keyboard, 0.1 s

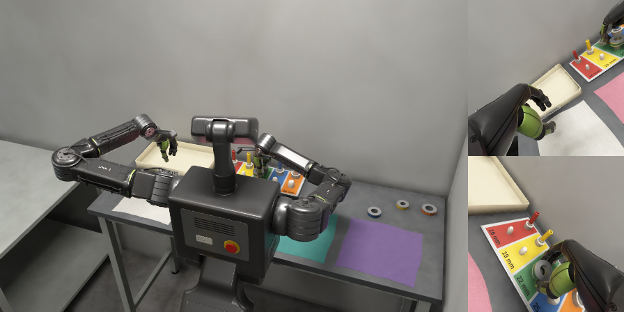R 50 1115 1488, 0 100 0, -7 0 100, 37, tips 16 20 124, 24 72 126, 6 72 125, -10 43 56, -22 42 51. L -300 1012 1471, 0 100 0, -37 0 -93, 29, tips 15 -25 125, 24 -68 125, 6 -69 126, -10 -40 66, -21 -39 60. Base. Camera 1172, -3 57 82, 100 5 0

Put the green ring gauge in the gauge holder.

R> d1 f2 x15
